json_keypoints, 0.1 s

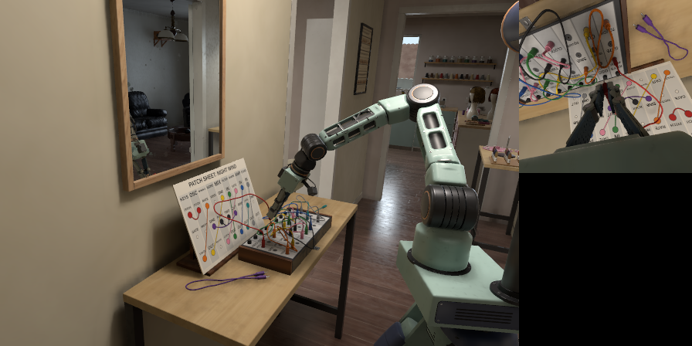R 471 -303 971, 42 -20 -89, 42 91 0, 11. Base. Camera 430 883 1450, 8 -96 -28, -100 -9 3
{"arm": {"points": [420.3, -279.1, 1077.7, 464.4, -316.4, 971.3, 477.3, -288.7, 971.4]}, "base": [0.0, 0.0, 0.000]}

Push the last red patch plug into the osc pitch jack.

{"arm": {"points": [415.1, -273.2, 1051.7, 464.3, -312.8, 949.2, 474.7, -295.8, 949.6]}, "base": [0.1, 0.1, 0.000]}
